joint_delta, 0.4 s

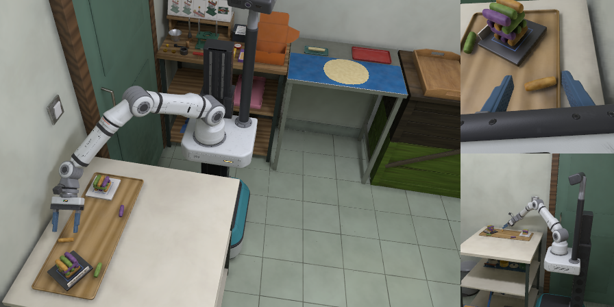R joints 43 54 74 -105 -40 -106, 719 -427 889, 79 11 -60, 12 -99 -2, 68. Torso joints 450. Base. Camera 1472 268 2180, -70 -8 -71, -16 99 5

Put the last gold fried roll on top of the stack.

R503530465496471474500 B500500500
